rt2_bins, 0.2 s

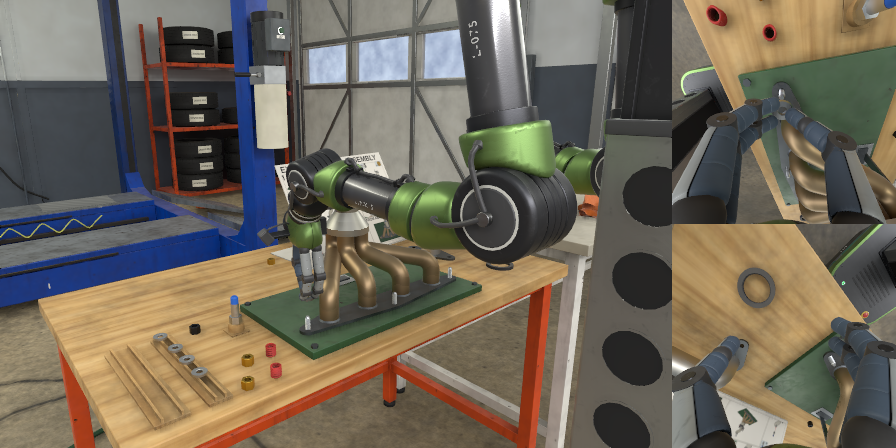R 402 -365 131, 0 0 -100, -77 64 0, 100, tips 0 -59 145, 12 58 147, -12 58 146. L 403 207 105, 3 -3 -100, 97 -25 3, 6, tips 0 10 146, 12 -13 147, -12 -14 147. Base. Camera -311 693 453, 76 -60 -25, -62 -78 -1

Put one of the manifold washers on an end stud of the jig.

0 128 128 128 128 128 128 52 128 128 128 128 128 128 128 128 128 129 128 120 127 130 127 255 128 128 128 128 128 128 128 128 128 128 128 128
